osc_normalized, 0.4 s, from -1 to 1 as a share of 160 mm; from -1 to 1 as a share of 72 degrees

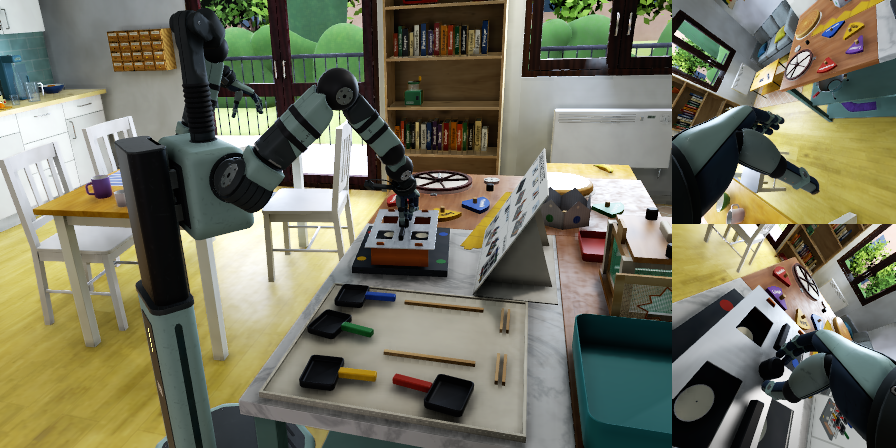R 533 -198 954, -1 0 -100, 80 60 0, 35, tips 12 16 104, 20 63 105, 6 63 105, -8 34 55. L 345 422 1201, 0 0 -100, -100 0 0, 81, tips 13 10 103, 18 -89 104, 3 -89 105, -11 -90 102. Base. Camera -368 -1379 1518, 46 81 -36, 86 -51 -5

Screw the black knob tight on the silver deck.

[-0.011, 0.003, 0.000, 0.000, -0.002, 0.584, 0.14, 0.000, 0.000, 0.000, 0.000, 0.000, 0.000, 0.000, 0.000, 0.000, 0.000, 0.000, 0.000, 0.001, 0.002, -0.001, 0.000, 0.000, 0.000, -1.00, 0.000, 0.000, 0.000, 0.000, 0.000, 0.000, 0.000, 0.000, 0.000, 0.000, 0.000, 0.000, 0.000, 0.000, 0.000]
